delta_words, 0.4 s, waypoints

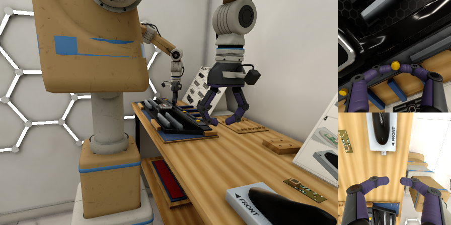R 131 155 444, 0 100 0, -95 0 -33, 21, tips 0 -19 130, 0 19 130. L 44 289 1172, 0 100 0, 16 0 99, 16, tips 0 19 130, 0 -14 130. Base. Camera 328, 1 27 96, 100 -3 0

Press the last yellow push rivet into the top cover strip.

R right 0t500500500i500501500 L down 1 tipaway 0 open 11t500504500i500492500 B500500500
